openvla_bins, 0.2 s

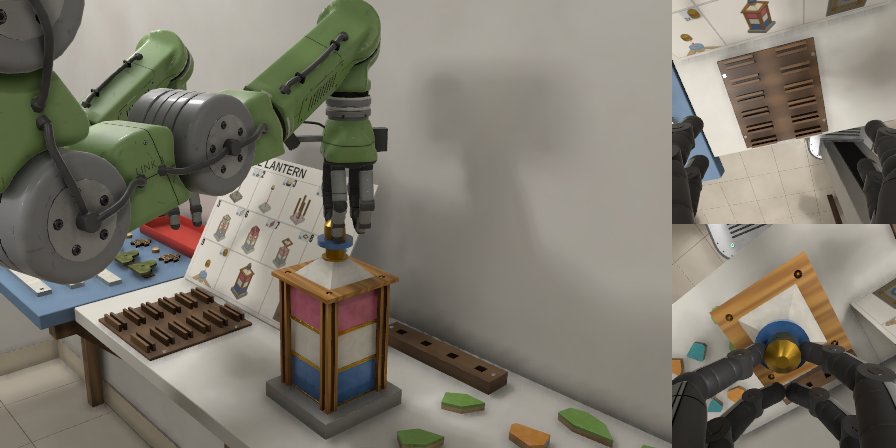R 15 2 948, -1 95 30, -17 -30 94, 23, tips 18 -20 147, 18 19 146, -18 8 143, -18 -7 143. L -280 -26 1187, -1 95 30, 46 27 -84, 126, tips 18 74 147, 18 -74 147, -18 -74 147, -18 74 147. Base. Camera 561, 1 -95 -30

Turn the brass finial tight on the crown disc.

128 130 123 128 204 152 16 128 127 129 128 129 129 128 128 128 128 129 127 128 128 128 128 128 128 255 128 128 128 128 128 128 128 128 128 128 128 128 128 128 128
